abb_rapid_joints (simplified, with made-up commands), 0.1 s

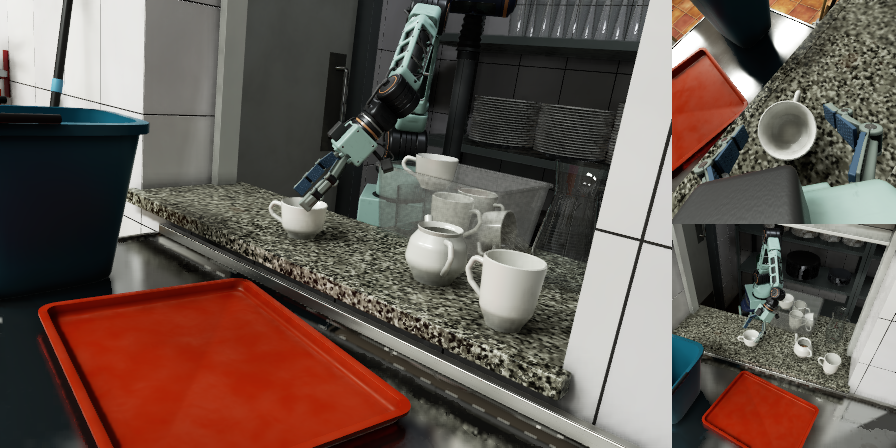R joints -9 16 -14 113 -46 46 100, 505 -188 82, 18 -59 -79, -96 -29 0, 125. Torso joints 380. Camera 1609 21 334, -96 -12 -26, -15 98 11
MoveAbsJ [-9.2,16.4,-14.1,112.9,-45.9,46.4,100.4], v10, fine, tool0;
g_MoveTo 125.3;
Set_torso [380.3];

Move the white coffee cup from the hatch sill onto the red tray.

MoveAbsJ [-9.5,17.7,-14.4,113.8,-47.0,44.7,102.4], v100, fine, tool0;
